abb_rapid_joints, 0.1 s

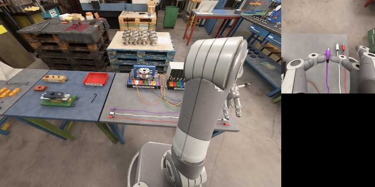R joints -21 23 -60 112 -20 50 136, 459 -353 123, -6 -46 -89, -100 -1 7, 7, tips 0 -16 158, 30 94 177, 0 14 161, -30 107 171. Torso joints 673. Base. Camera 15 167 677, 63 9 -77, 14 -99 0
MoveAbsJ [-21.3,23.4,-59.6,112.0,-19.6,49.8,136.0], vmax, fine, tool0;
g_MoveTo 6.9;
Set_thumb [0.0,-16.5,158.2];
Set_index [30.3,94.0,176.8];
Set_middle [0.0,13.7,160.5];
Set_ring [-30.3,106.7,171.2];
Set_torso [673.2];
Set_base [0.0,0.0,0.0];

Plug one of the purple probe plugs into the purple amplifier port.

MoveAbsJ [-13.3,21.2,-54.8,101.3,-13.5,66.8,125.5], vmax, fine, tool0;
g_MoveTo 0.0;
Set_thumb [0.0,2.5,145.2];
Set_index [30.3,94.9,176.1];
Set_middle [0.0,-15.8,139.0];
Set_ring [-30.3,107.6,170.8];
